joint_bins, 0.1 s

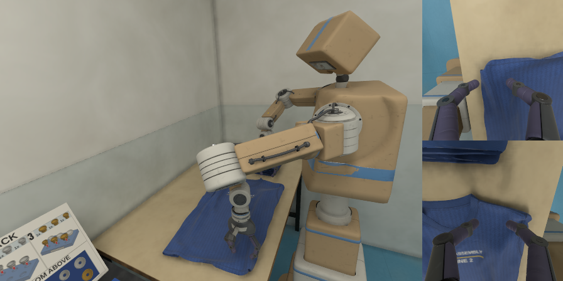R joints 89 35 -124 102 -56 -8 -24, 347 -282 76, 0 0 -100, -100 3 0, 49, tips 0 -33 146, 0 32 146. L joints 86 48 -124 121 -59 -21 -20, 270 313 78, 0 0 -100, 100 3 0, 49, tips 0 33 146, 0 -33 146. Torso joints 585. Base. Camera 32 858 692, 48 -82 -31, -87 -48 -9

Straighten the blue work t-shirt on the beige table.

120 128 132 122 129 125 123 98 128 128 128 128 128 128 121 126 127 124 133 123 125 98 128 128 128 128 128 128 128 128 128 128
